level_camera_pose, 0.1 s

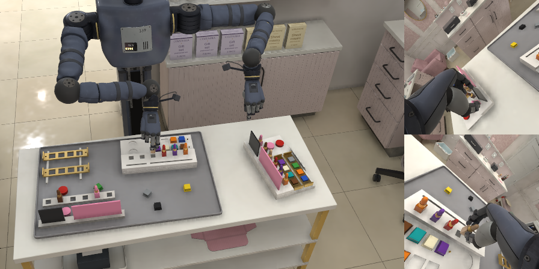R -126 1363 1290, -8 99 -12, 16 -10 -98, 13, tips 15 32 124, 24 61 125, 6 61 125, -10 43 56, -22 42 51. L 242 1270 1392, 0 100 0, -12 0 99, 21, tips 15 -22 124, 15 -72 125, 6 -43 74, -10 -40 66, -21 -39 60. Base. Camera 1468, 3 71 70, 100 -5 0
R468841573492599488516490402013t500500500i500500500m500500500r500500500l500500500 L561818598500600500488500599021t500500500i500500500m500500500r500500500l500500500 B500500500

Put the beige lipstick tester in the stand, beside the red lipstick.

R469842573492599488517489402000t502513496i499494498m500494498 L561818598500600499488501599021i500501500r500500499
